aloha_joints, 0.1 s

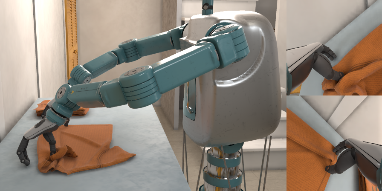R joints 82 34 -94 76 47 -51 60, 641 -204 798, -2 0 -100, 100 0 -2, 58, tips 15 13 124, 21 86 125, 4 86 124. L joints 79 27 -88 73 39 -61 71, 648 172 797, -1 0 -100, -99 -17 1, 57, tips 15 -7 124, 21 -80 125, 4 -80 125. Torso joints 262. Base. Camera 411 1287 1247, -8 -97 -22, -100 8 1
[1.372, 0.470, -1.539, 1.283, 0.680, -1.067, 1.236, 0.60, 0.015, -0.007, 0.124, 0.021, -0.080, 0.125, 0.004, -0.080, 0.125, 1.438, 0.595, -1.647, 1.335, 0.822, -0.884, 1.050, 0.60, 0.015, 0.013, 0.124, 0.021, 0.086, 0.125, 0.004, 0.086, 0.124, 0.262, 0.000, 0.000, 0.000]

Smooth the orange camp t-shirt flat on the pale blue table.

[1.368, 0.476, -1.539, 1.299, 0.671, -1.073, 1.246, 0.67, 0.015, -0.004, 0.124, 0.021, -0.083, 0.125, 0.004, -0.084, 0.125, 1.435, 0.600, -1.647, 1.344, 0.823, -0.888, 1.051, 0.66, 0.015, 0.011, 0.124, 0.021, 0.089, 0.125, 0.005, 0.090, 0.125, 0.262, 0.000, 0.000, 0.000]
